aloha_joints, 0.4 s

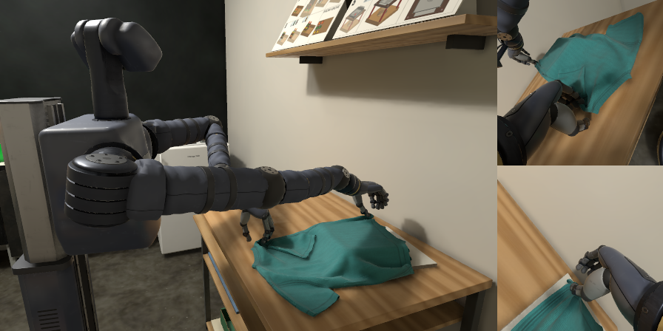R joints 78 -18 -82 18 40 -28 29, 794 120 885, 43 1 -90, 81 44 38, 31, tips 15 24 124, 21 70 125, 4 70 126, -12 70 121, -27 72 109. L joints 91 48 -118 138 28 -64 85, 405 112 829, 4 0 -100, -91 40 -3, 31, tips 15 -24 124, 21 -70 126, 4 -69 125, -13 -69 122, -27 -72 109. Torso joints 628. Base. Camera 204 -758 1300, 19 95 -26, 98 -20 -1
[1.593, 0.842, -2.056, 2.408, 0.497, -1.109, 1.483, 0.32, 0.015, -0.024, 0.124, 0.021, -0.070, 0.126, 0.004, -0.069, 0.125, -0.013, -0.069, 0.122, -0.027, -0.072, 0.109, 1.365, -0.313, -1.433, 0.313, 0.705, -0.489, 0.506, 0.32, 0.015, 0.024, 0.124, 0.021, 0.070, 0.125, 0.004, 0.070, 0.126, -0.012, 0.070, 0.121, -0.027, 0.072, 0.109, 0.628, 0.000, 0.000, 0.000]

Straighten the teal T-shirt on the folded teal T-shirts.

[1.630, 0.858, -2.037, 2.428, 0.553, -1.115, 1.461, 0.42, 0.015, -0.019, 0.124, 0.021, -0.074, 0.126, 0.004, -0.074, 0.126, -0.013, -0.074, 0.122, -0.027, -0.077, 0.109, 1.396, -0.242, -1.420, 0.463, 0.691, -0.582, 0.548, 0.42, 0.015, 0.019, 0.124, 0.021, 0.075, 0.125, 0.004, 0.074, 0.126, -0.012, 0.075, 0.121, -0.027, 0.077, 0.109, 0.628, 0.000, 0.000, 0.000]
